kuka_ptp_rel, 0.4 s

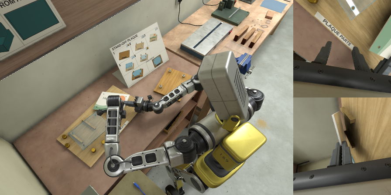R joints 75 -10 -104 74 -9 -48 9, 520 253 67, 77 61 -20, -15 -13 -98, 3. L joints 72 70 -61 105 -93 103 85, 411 357 92, 0 0 -100, 78 -62 0, 50. Torso joints 392. Base. Camera -90 514 1030, 48 -33 -81, -57 -82 0

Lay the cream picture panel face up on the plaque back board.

R: PTP_REL {A1 1.45, A2 4.03, A3 1.21, A4 8.09, A5 -1.63, A6 -3.51, A7 -0.34}
R: GRIP(0.0)
L: PTP_REL {A1 -2.76, A2 5.55, A3 2.35, A4 4.18, A5 4.12, A6 -8.31, A7 -3.19}
L: GRIP(29.5)
